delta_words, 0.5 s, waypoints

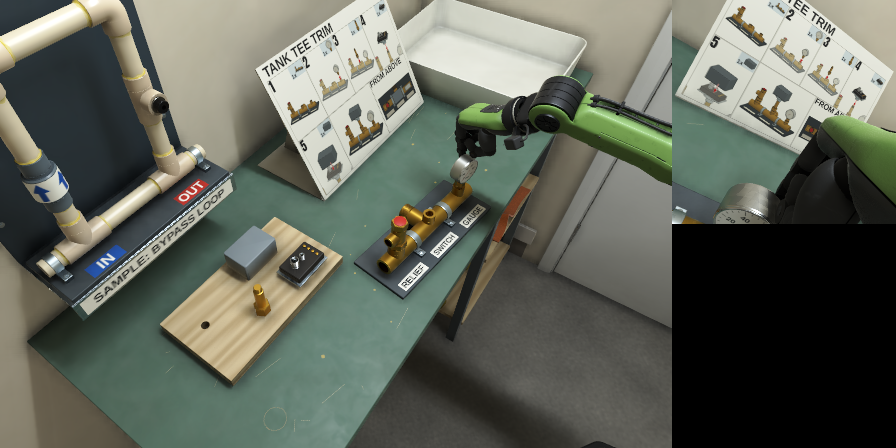R 241 648 716, -8 99 10, -63 -12 77, 0, tips 21 45 81, 18 48 125, 6 43 74, -10 40 66. Base. Camera 773, -1 77 64, 100 1 0

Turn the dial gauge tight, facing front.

R right 22 near 33 ccw 1t500500501i500497500m500500500r500500500
